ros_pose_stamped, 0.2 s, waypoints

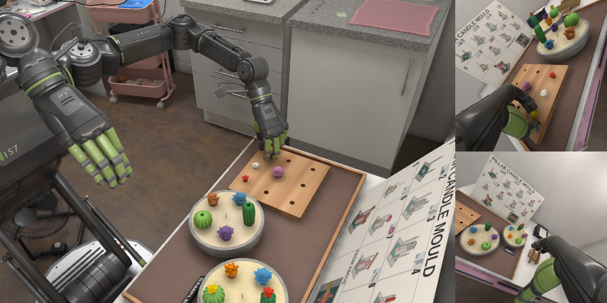R 426 -7 312, 0 0 -100, 100 0 0, 96, tips 15 -12 123, 21 106 124, 4 106 125, -13 107 122, -28 104 102. L 479 420 41, 0 -1 -100, -87 49 0, 22, tips 15 -27 125, 24 -64 125, 7 -64 125, -10 -40 67, -22 -39 60. Camera 903 -239 738, -48 57 -66, 79 61 -6
right_pose: {position: {x: 0.4263, y: -0.0065, z: 0.3124}, orientation: {x: -0.707, y: -0.707, z: 0.001, w: 0.000}}
right_gripper: {position: 0.0960}
right_thumb: {thumb_x: 0.0149, thumb_y: -0.0120, thumb_z: 0.1231}
right_index: {index_x: 0.0211, index_y: 0.1056, index_z: 0.1242}
right_middle: {middle_x: 0.0039, middle_y: 0.1063, middle_z: 0.1253}
right_ring: {ring_x: -0.0125, ring_y: 0.1067, ring_z: 0.1216}
right_little: {little_x: -0.0282, little_y: 0.1044, little_z: 0.1022}
left_pose: {position: {x: 0.4790, y: 0.4205, z: 0.0410}, orientation: {x: 0.507, y: -0.862, z: 0.003, w: 0.001}}
left_gripper: {position: 0.0220}
left_thumb: {thumb_x: 0.0154, thumb_y: -0.0270, thumb_z: 0.1246}
left_index: {index_x: 0.0238, index_y: -0.0638, index_z: 0.1254}
left_middle: {middle_x: 0.0065, middle_y: -0.0642, middle_z: 0.1254}
left_ring: {ring_x: -0.0098, ring_y: -0.0400, ring_z: 0.0665}
left_little: {little_x: -0.0217, little_y: -0.0391, little_z: 0.0599}

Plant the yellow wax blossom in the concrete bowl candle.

right_pose: {position: {x: 0.4268, y: -0.0063, z: 0.3122}, orientation: {x: -0.707, y: -0.708, z: 0.001, w: 0.000}}
left_pose: {position: {x: 0.4788, y: 0.4207, z: 0.0390}, orientation: {x: 0.503, y: -0.864, z: 0.004, w: 0.004}}
left_gripper: {position: 0.0009}
left_thumb: {thumb_x: 0.0154, thumb_y: -0.0361, thumb_z: 0.1225}
left_index: {index_x: 0.0230, index_y: -0.0600, index_z: 0.1242}
left_middle: {middle_x: 0.0065, middle_y: -0.0606, middle_z: 0.1240}
left_ring: {ring_x: -0.0098, ring_y: -0.0400, ring_z: 0.0614}
left_little: {little_x: -0.0201, little_y: -0.0391, little_z: 0.0556}
